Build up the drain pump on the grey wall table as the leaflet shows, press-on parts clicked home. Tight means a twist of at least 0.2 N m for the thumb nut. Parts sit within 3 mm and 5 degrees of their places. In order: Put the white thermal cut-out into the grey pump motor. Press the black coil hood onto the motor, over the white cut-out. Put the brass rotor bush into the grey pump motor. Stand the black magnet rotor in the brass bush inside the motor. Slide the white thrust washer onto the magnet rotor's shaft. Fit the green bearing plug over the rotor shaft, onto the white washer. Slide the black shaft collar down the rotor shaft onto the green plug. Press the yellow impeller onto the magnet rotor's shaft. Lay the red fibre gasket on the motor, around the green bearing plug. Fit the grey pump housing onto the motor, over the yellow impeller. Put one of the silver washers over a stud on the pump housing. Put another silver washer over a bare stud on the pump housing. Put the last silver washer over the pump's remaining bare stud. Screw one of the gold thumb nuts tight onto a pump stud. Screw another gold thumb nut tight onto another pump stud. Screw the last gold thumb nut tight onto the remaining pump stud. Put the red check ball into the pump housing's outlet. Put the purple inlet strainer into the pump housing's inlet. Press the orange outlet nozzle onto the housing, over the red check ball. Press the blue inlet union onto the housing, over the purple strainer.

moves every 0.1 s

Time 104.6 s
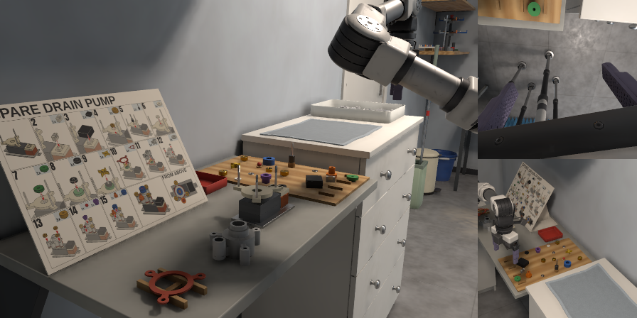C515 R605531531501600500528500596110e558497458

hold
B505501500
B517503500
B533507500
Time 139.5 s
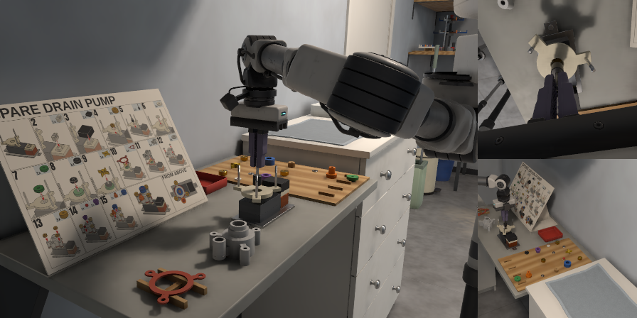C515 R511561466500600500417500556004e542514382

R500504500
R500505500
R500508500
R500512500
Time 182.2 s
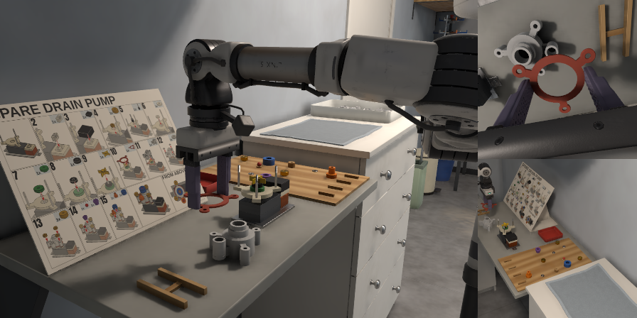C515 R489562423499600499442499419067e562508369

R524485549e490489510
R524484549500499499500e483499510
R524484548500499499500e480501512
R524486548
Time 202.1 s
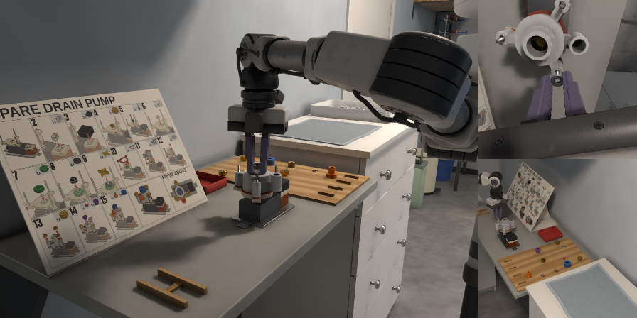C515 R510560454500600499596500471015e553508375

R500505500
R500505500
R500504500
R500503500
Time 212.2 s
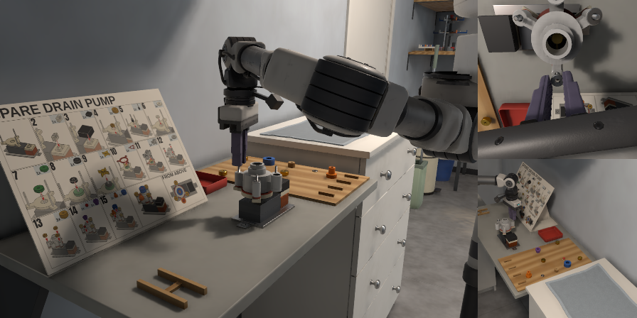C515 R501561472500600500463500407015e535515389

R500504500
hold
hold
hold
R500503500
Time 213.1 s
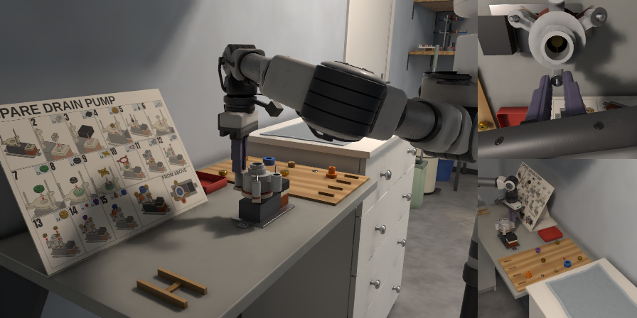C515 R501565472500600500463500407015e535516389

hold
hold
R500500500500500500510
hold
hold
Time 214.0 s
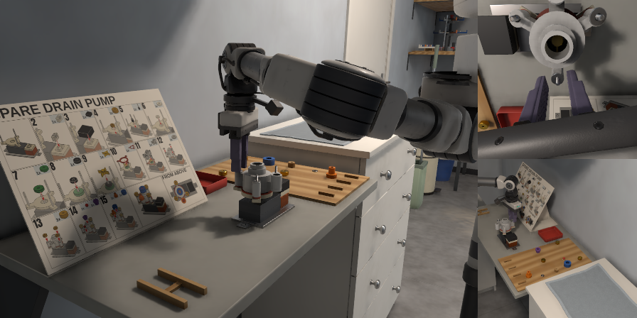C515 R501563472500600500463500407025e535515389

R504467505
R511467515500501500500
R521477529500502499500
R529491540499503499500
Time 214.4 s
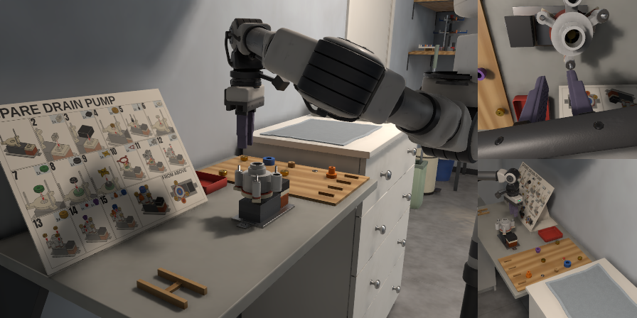C515 R506551479500600500462500407025e533508394

R532501544500504500500
R532507544500504500500
R532509543500504500500
R532510544500505500500
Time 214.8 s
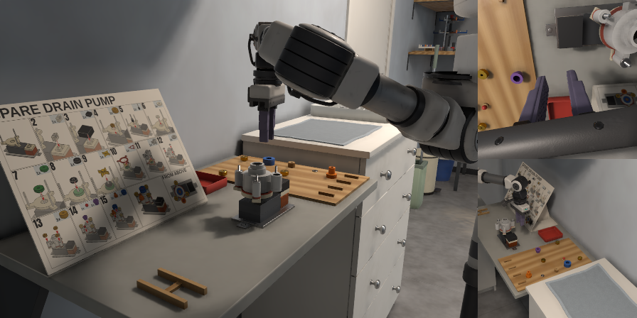C515 R519553497500600499457499410025e527504408

R532510544501505500500e484499541
R532510543501504499500
R532509544501504499500e484509547
R532509544500505500500e485513552
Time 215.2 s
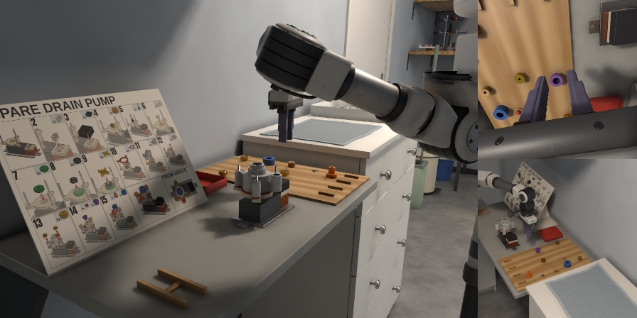C515 R533557516500600500451500413025e520504426

R532510544500505500500e489510552
R532511543501504500500e495504551
R532512543501504500500
R531515542500505500500
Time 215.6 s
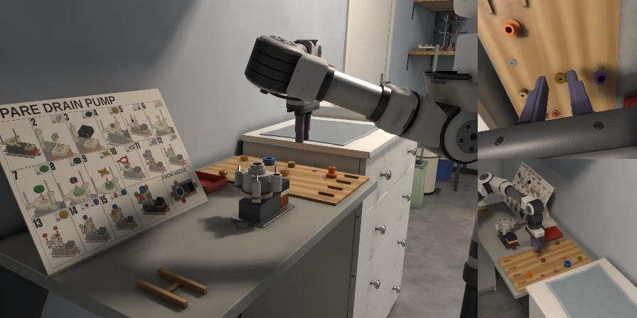C515 R546562534500600500446500416025e517507449

R530520541500505500500
R525527535501503500500
R520533527501502500500
R512532517
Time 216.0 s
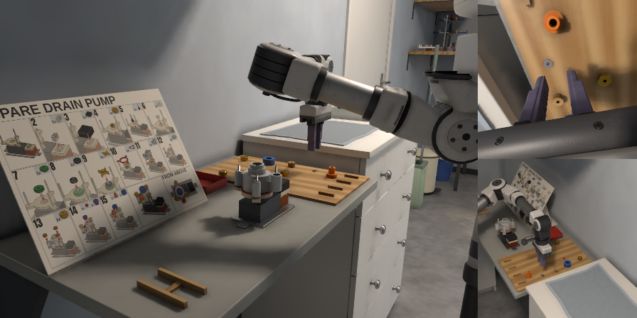C515 R557573549500600499441499419025e519510467

R505526508501501500500
R501516502
R500507500
hold
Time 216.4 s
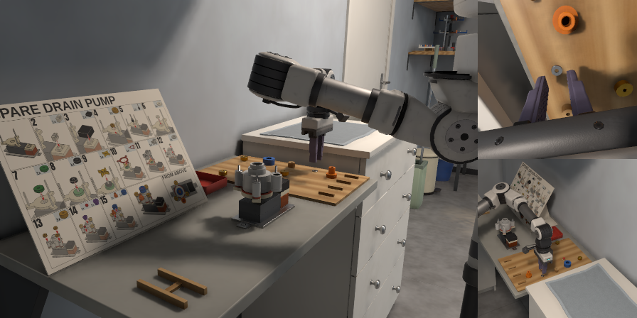C515 R558580551500600500441500420025e519514470

hold
hold
R500504500
R500509500
R500515501
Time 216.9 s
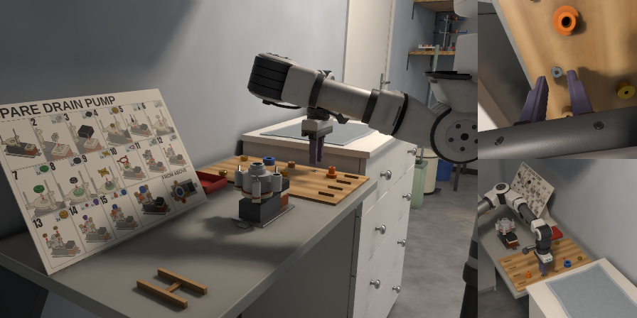C515 R558582551500600500441500420025e519515470

R500517501
R500514500
R500509500
hold
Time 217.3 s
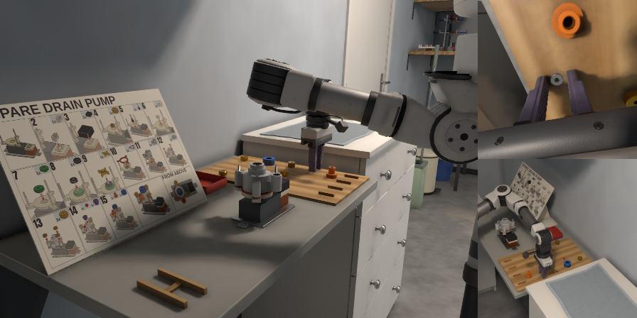C515 R558588551500600500441500420025e518517471

R501502500
hold
R500500500500500500483
hold
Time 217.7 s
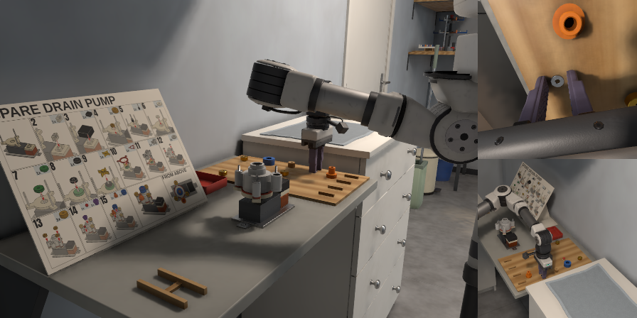C515 R558588551500600500441500420023e518518471

hold
hold
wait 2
R500496500
R500489499
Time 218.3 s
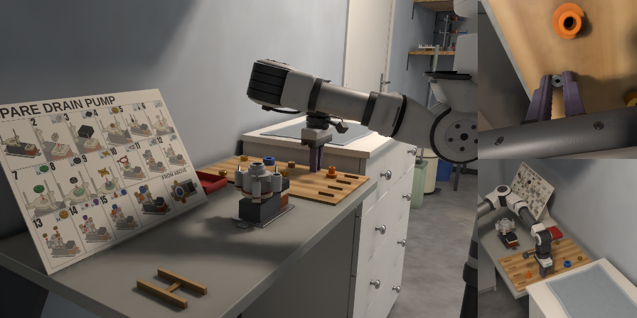C515 R558588551500600500441500420015e518517471

R498479495500499500500
R494469488500497500500e499488485
R489465477499494500500
R484467467499491500500
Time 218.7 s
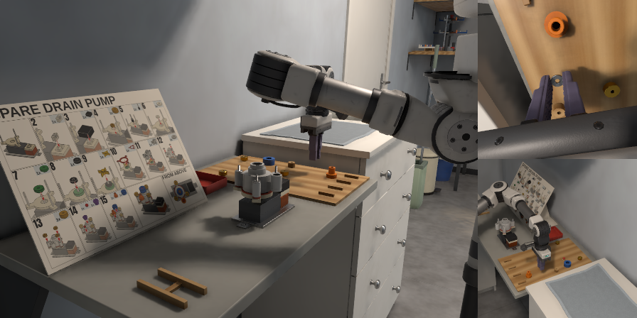C515 R556576546500600500444500417015e518512464

R481472460500489500500
R480477456500488500500
R479481453499487500500
R478484452499487500500
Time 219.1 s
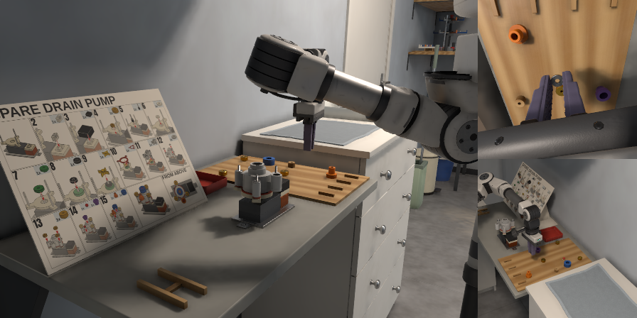C515 R548566528499600500459500409015e518506443

R477485452499488500500
R478486452499488500500e510499445
R478485452499488500500e513501445
R478485452500487500500
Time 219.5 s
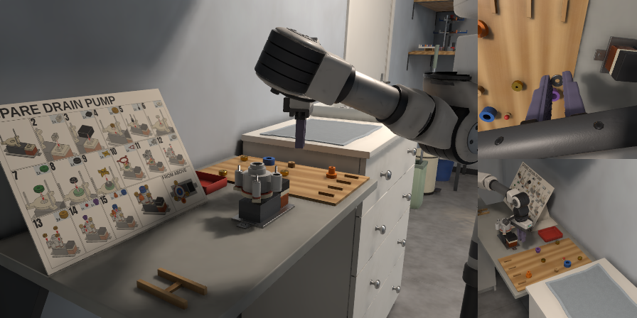C515 R539559508499600500476500403015e522505419

R478485452500487500500
R477486453499488500500
R477487453499488499500
R477489452499488500500
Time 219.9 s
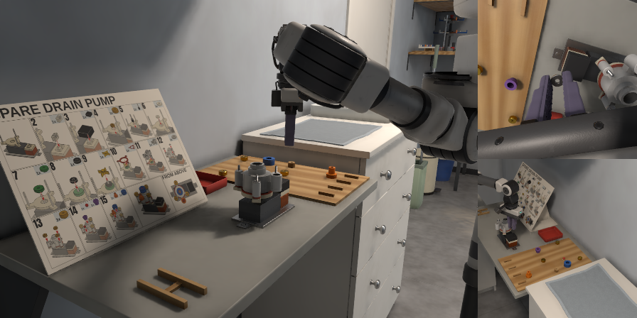C515 R530554491499600500491500400015e532505398

R479497454500489500500e525511460
R482509461500492500500e520517466
R487518473e513516478
R494519487499499500500e505511490
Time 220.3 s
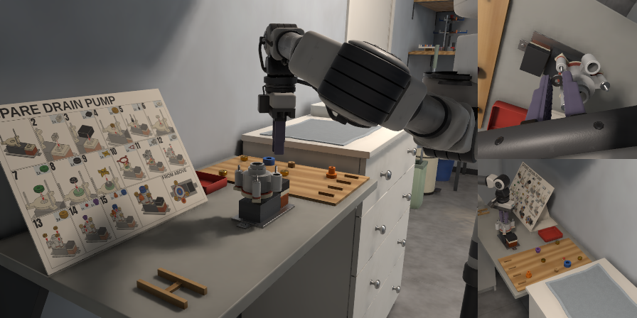C515 R522556472500600500506500400015e540511384

R499514497
hold
hold
R500500500
hold
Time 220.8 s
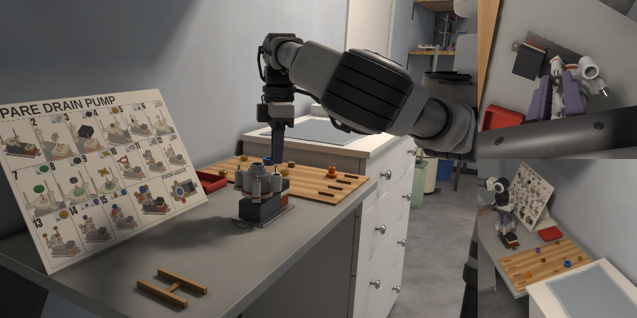C515 R522559471500600500506500400015e540513383

R500501500
R500503501
R501504501
R501505500
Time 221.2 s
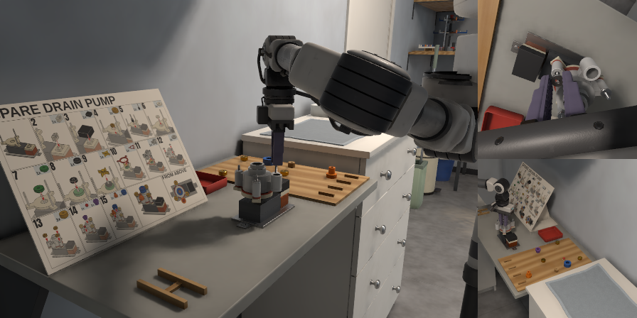C515 R522560471500600500506500400015e540513384

R500505500500499500500
R499505500
hold
R500502500
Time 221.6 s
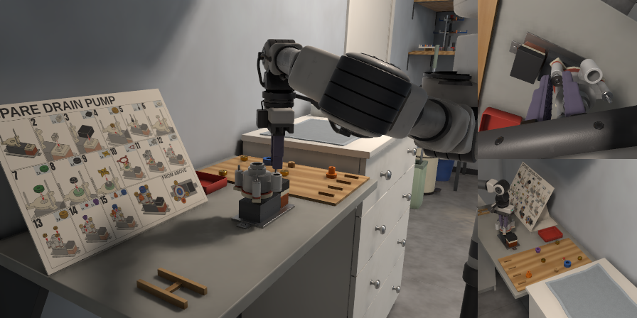C515 R522562471500600500507500400015e540514383

hold
hold
hold
R500503500
R500506500
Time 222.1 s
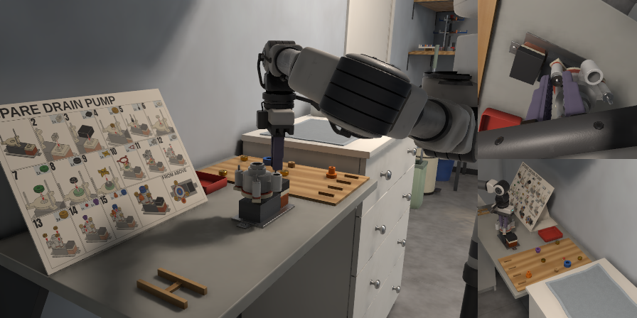C515 R522563471500600500507500400015e540514383

R500507500
R500506500
R500504500
hold
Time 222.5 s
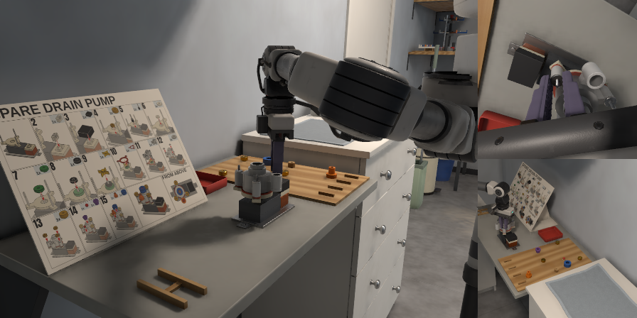C515 R522565471500600500507500400015e540515383

hold
R500500500500500500510
hold
hold
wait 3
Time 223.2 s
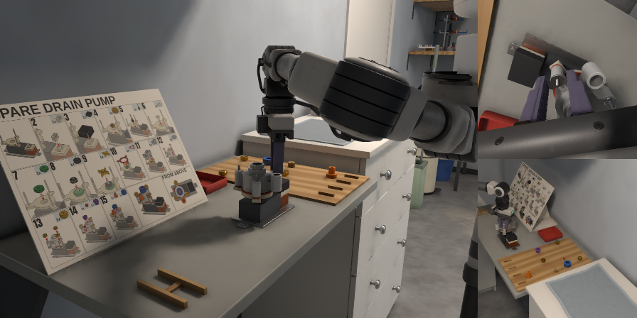C515 R522565471500600500507500400025e540515383

R500496500
R500489500
R499478502500500500512
R497466507
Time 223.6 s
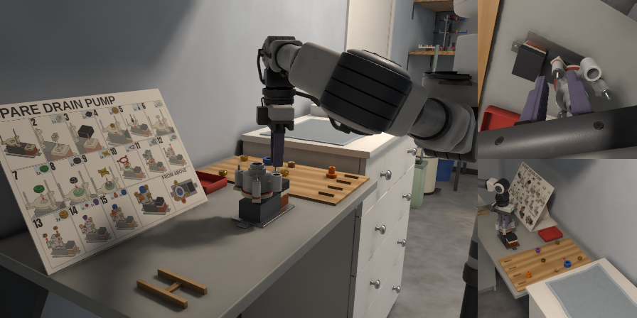C515 R521559472500600500507500400025e540513384

R491467519500499500500
R484480535500498500500
R479495546500497500500e471491544
R477505550500497500500
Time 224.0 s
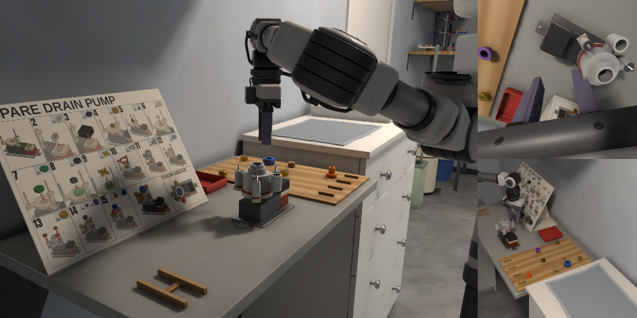C515 R515552487500600500510500400037e533506396

R477511551500496500500
R477513551501496501500
R477513550501497501500
R477513550501497500500
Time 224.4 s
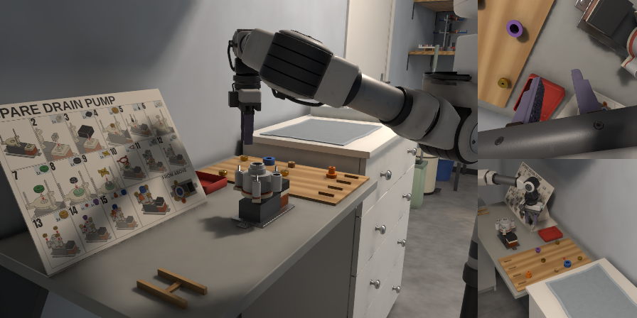C515 R505557508500600500514500401037e522506417

R476514550500496500500
R477516550500496501500
R477519549500496501500
R478524547501496501500
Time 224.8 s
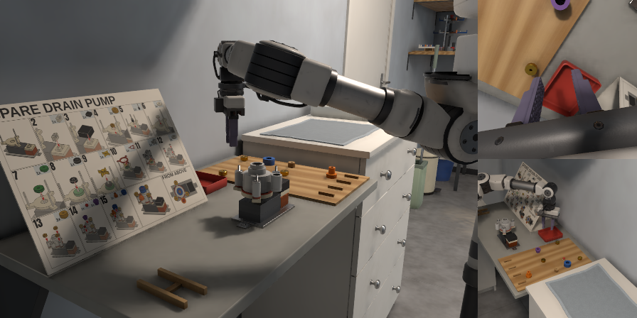C515 R495563528501600499520499402037e517509438

R481530540501497501500
R486536531501498501500
R491535520
R495529509
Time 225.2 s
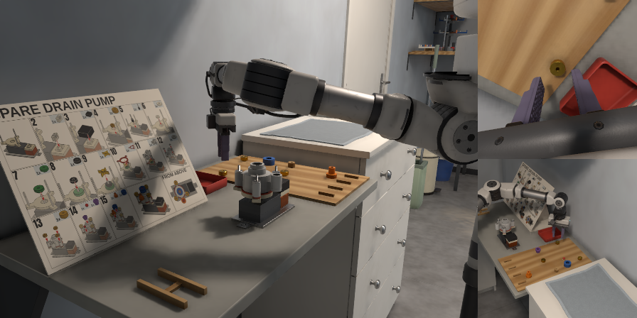C515 R490577540500600500523500403037e515517452

R498518502
R500508500500499500500
R500502500
hold
hold
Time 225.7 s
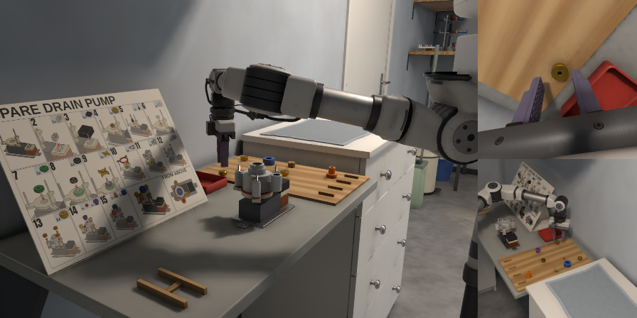C515 R490580540500600500524500403037e514519453

R500507499
R500513498
R500515498
R501512499
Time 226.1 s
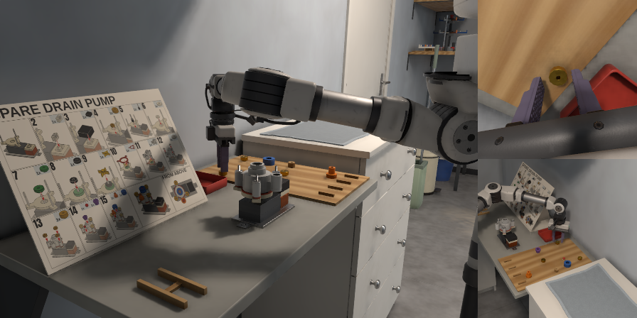C515 R490584539500600500524500403037e514521452

R501508500
hold
hold
R500500500500500501478
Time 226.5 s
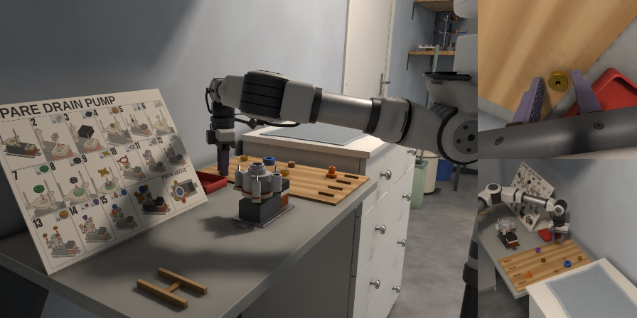C515 R490586539500600500524500403037e514522452

hold
hold
hold
hold
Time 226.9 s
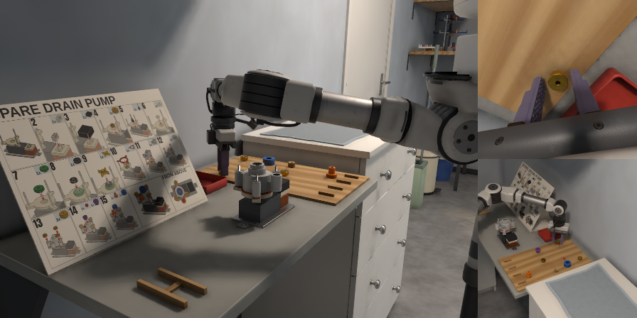C515 R490586539499600500524500403034e514522452

hold
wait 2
R500498500
R500492500
R500484498e500497499
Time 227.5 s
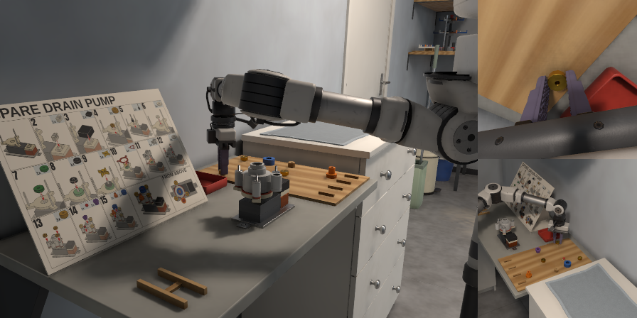C515 R490585539499600500524500403023e514521452

R503474492500498500500e501491491
R507467484500495500500e503481483
R512464473500492500500e504478472
R517466464500490499500e506478463
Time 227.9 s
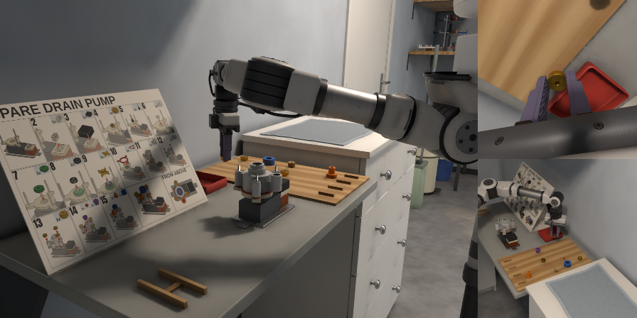C515 R493573533499600500530500405023e515515445

R519472458500488499500e508480457
R520476455499488499500
R521480454499488499500
R522482453500488499500
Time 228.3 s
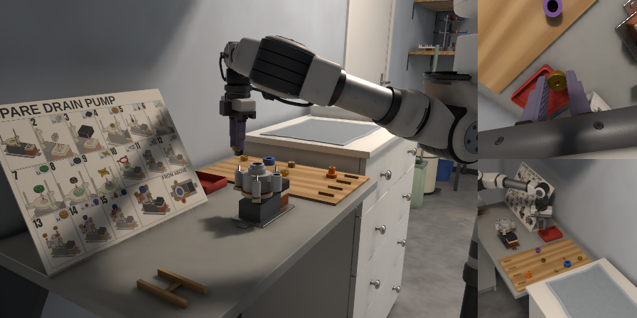C515 R500563517499600500544500410023e519507426

R522483453500487499500e515497453
R521483452500487499500e515505454
R521483453499488499500e519501455
R521483453499488500500e524495457
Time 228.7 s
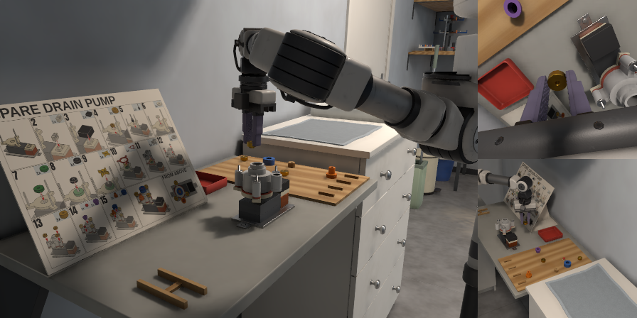C515 R510555495499600500561501421023e527506407

R522484452499488500500
R522489453500488499500
R519501458500490499500
R516513466500493499500
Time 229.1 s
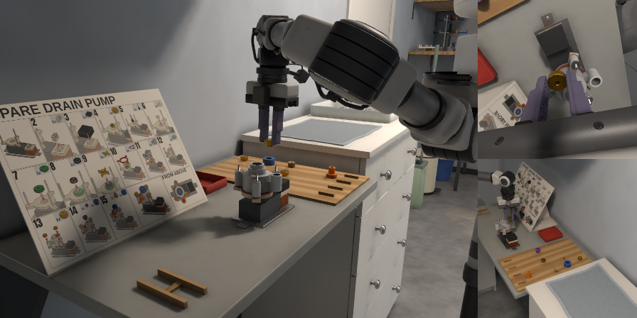C515 R519551476499600500573501432023e539504389

R509519479
R503517492
R501510499
R500504500
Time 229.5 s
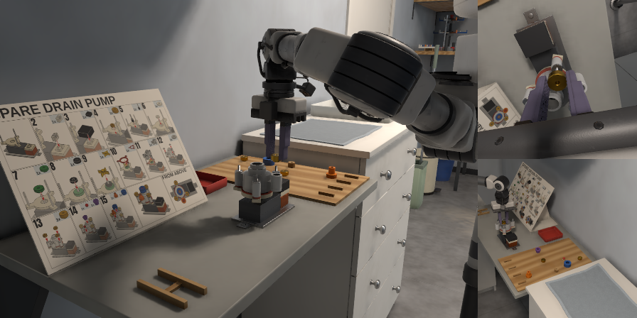C515 R521557471500600500575500434023e543508383

hold
R500500500
hold
R500502501
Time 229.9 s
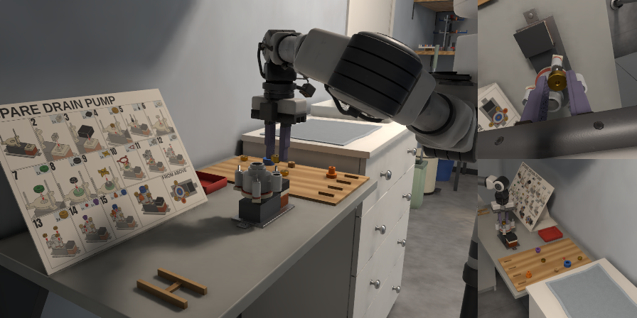C515 R521557471500600500575500434023e543508383

R500504501
R500505500
R500504500
R500503500
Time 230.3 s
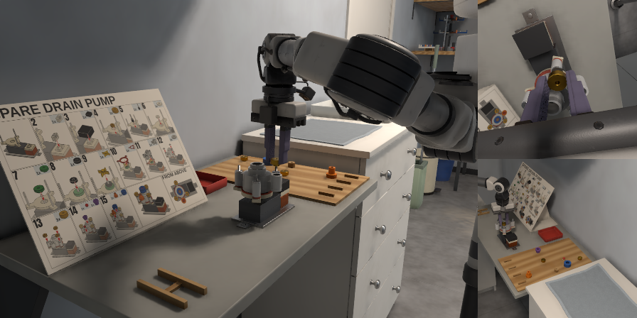C515 R521559471500600500575500434023e542508383

R500503500500497500500
R500502500500482500500
R500502500500466500500e505488501
R500502500500457500500
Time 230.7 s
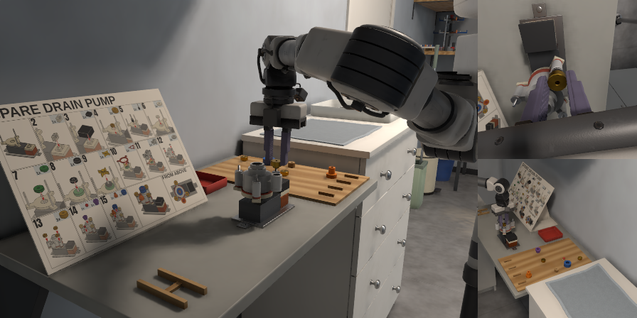C515 R521560471500600500592500461023e543506384

R500502500500458500500
R500501500500473500500
hold
hold
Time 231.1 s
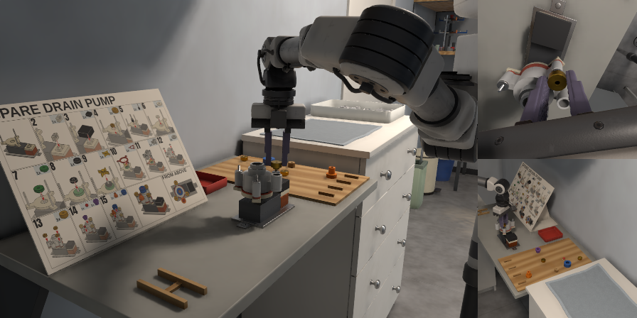C515 R521561471500600499600500493023e546500384

hold
R500501500500500500500
R500503500
R500504500
R500503500500504500500
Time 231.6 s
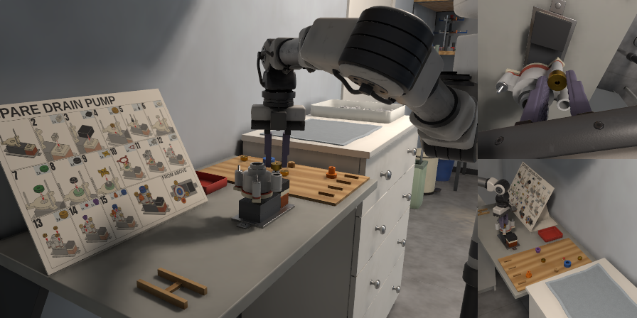C515 R521562471500600499600500493023e546501384

R500502500500525500500
R500502500500547500500
R500502500500559500500e487531497
R500502500500562500500
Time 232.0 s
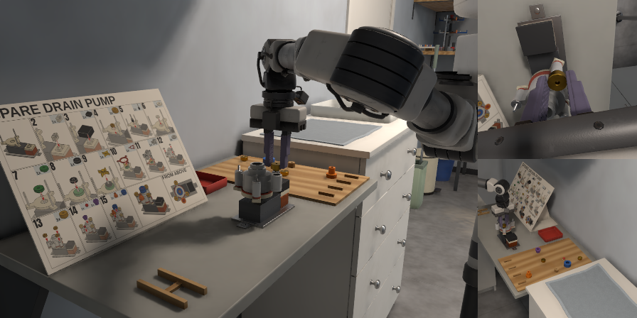C515 R521562471500600500581500441023e542508384

R500502500500563500500
R500502500500563500500
R499502500499563500500e494515501
R499502500499563500500e496509501
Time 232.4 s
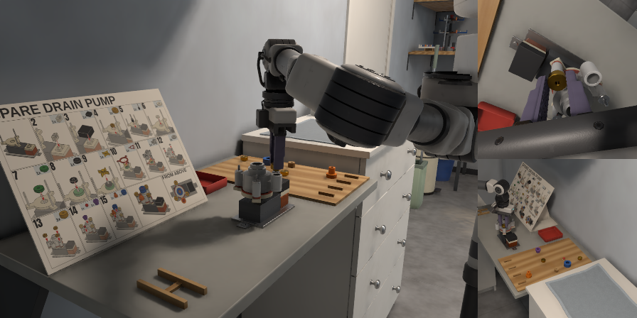C515 R521562471500600500505500400023e539517384

R499502500499562500500e500501499
R499502500499562500500e499502500
R499502500499562500500e501498499
R499502500499563500500e499502500
